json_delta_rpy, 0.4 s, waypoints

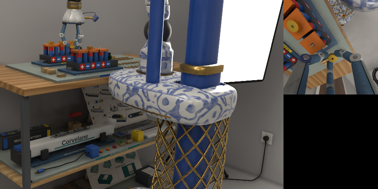R 351 198 998, 0 0 -100, -45 89 0, 22, tips 0 -16 145, 18 8 146, -19 8 146. Base. Camera -907 1133 1186, 65 -72 -24, -73 -68 5

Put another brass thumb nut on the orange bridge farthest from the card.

{"arm": {"position": {"x": 17.7, "y": -21.3, "z": 12.5}, "rotation": {"roll": -0.3, "pitch": 0.2, "yaw": 31.2}, "grip": 0.06, "thumb": {"thumb_x": 0.0, "thumb_y": -0.4, "thumb_z": 0.5}, "index": {"index_x": -5.3, "index_y": -0.7, "index_z": -2.6}, "middle": {"middle_x": 6.1, "middle_y": -0.9, "middle_z": -2.1}}, "base": {"forward": 0.0, "left": -0.1, "turn_left": 0.0}}
